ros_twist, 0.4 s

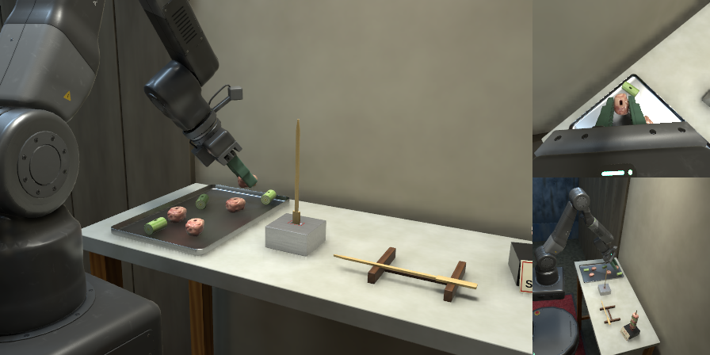R 546 45 52, 54 -31 -78, -50 -87 0, 25. Camera -230 -580 332, 77 57 -27, 60 -80 0

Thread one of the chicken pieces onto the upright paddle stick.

twist: {linear: {x: -0.080, y: -0.098, z: 0.128}, angular: {x: 0.00, y: -0.01, z: -0.65}}
gripper: {position: 0.022}
